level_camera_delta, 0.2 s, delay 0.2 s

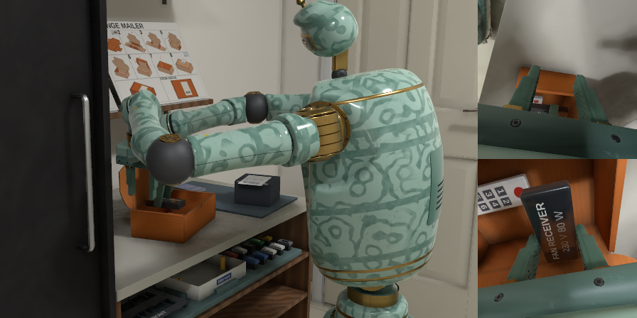R -202 454 1601, -19 98 7, -30 1 -95, 45. L -227 383 1418, -4 98 21, -95 -11 29, 44. Base. Camera 544, 0 21 98, 100 -1 0

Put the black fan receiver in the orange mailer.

R498561500500500501490 L500500500 B500500500
